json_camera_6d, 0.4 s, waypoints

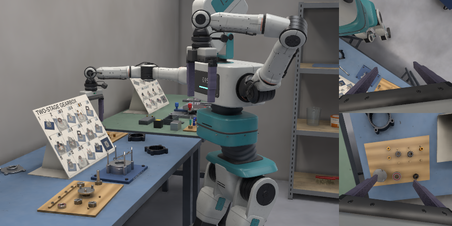R -408 44 2376, 0 98 19, -55 16 -82, 128. L 107 -59 1551, 0 98 20, 44 18 -88, 128. Base. Camera 1450, 0 -98 -20
{"right": {"position": [-0.408, 0.044, 2.376], "rotation": [0.833, 0.109, -0.543, -0.554, 0.161, -0.817], "gripper": 0.128}, "left": {"position": [0.107, -0.059, 1.551], "rotation": [0.898, -0.087, 0.432, 0.441, 0.178, -0.880], "gripper": 0.128}, "base": [0.000, 0.000, 0.000]}

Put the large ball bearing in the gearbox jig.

{"right": {"position": [-0.409, 0.083, 2.384], "rotation": [0.834, 0.106, -0.542, -0.552, 0.162, -0.818], "gripper": 0.082}, "left": {"position": [0.107, -0.059, 1.551], "rotation": [0.898, -0.087, 0.432, 0.441, 0.178, -0.880], "gripper": 0.128}, "base": [0.000, 0.000, -0.001]}
